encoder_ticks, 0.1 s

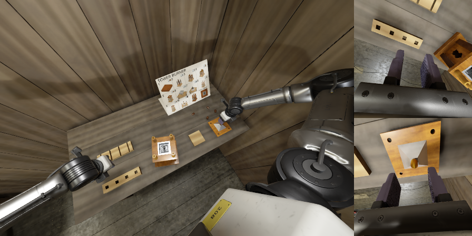R joints 64 88 -114 111 65 -44 46, 272 -512 930, 1 0 -100, -22 -98 0, 50. L joints 100 39 -123 124 68 -63 90, 441 167 1093, 21 0 -98, -1 -100 0, 32. Torso joints 517. Base. Head -40 63. Camera 208 -41 1646, 35 -29 -89, -65 -76 0
2777,3049,745,3307,2792,1550,2575,50,3188,2495,644,3456,2819,1336,3068,32,517,0,0,2048,1591,2764

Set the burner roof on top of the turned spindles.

2760,3030,738,3283,2790,1570,2576,50,3188,2494,645,3455,2820,1335,3069,32,517,0,0,2048,1592,2764
